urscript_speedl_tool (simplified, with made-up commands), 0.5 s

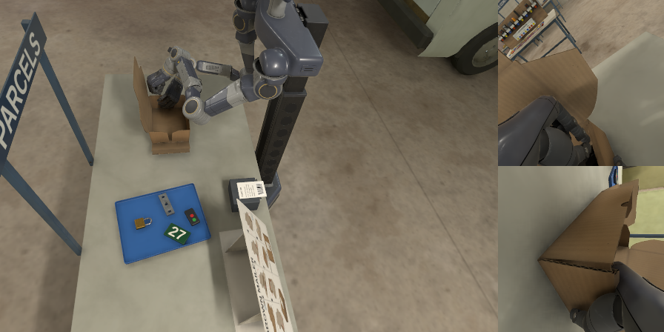R -271 1092 1133, -69 72 -6, 14 5 -99, 5, tips 15 37 124, 21 57 125, 4 57 125, -12 57 122, -28 56 109. L -297 1011 1125, -1 100 0, 96 1 28, 0, tips 14 -38 124, 18 -49 125, 7 -43 68, -10 -41 61, -21 -40 55. Base. Camera 1117, 12 80 58, 99 -15 0

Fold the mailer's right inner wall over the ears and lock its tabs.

right: speedl(in_tool([0.002, 0.003, 0.004, 0.09, -0.01, -0.09]), a=5)
right: rq_move(255)
right: set_thumb([0.000, 0.000, 0.000])
right: set_index([0.000, 0.000, 0.000])
right: set_middle([0.000, 0.000, 0.000])
right: set_ring([0.000, 0.000, 0.000])
right: set_little([0.000, 0.000, 0.000])
left: speedl(in_tool([-0.002, 0.000, 0.017, 0.00, 0.00, 0.00]), a=5)
left: rq_move(255)
left: set_thumb([0.000, 0.000, 0.000])
left: set_index([0.000, 0.000, 0.000])
left: set_middle([0.000, 0.000, 0.000])
left: set_ring([0.000, 0.000, 0.000])
left: set_little([0.000, 0.000, 0.000])
set_base([0.000, 0.000, 0.000])
